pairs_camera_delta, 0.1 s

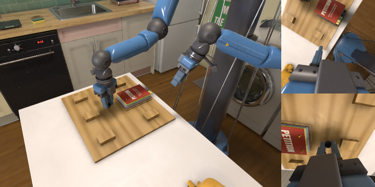R -149 47 843, 0 79 61, -61 49 -63, 22. L 154 -52 774, -38 70 60, 58 -33 75, 37. Base. Camera 612, -1 -79 -62

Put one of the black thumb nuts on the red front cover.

R: position x=+14 y=-26 z=-15 rotation rx=+0.2 ry=-13.8 rz=-11.2 grip=-22 | L: position x=+0 y=+0 z=+0 | base forward=+0 left=+0 turn_left=+0.0
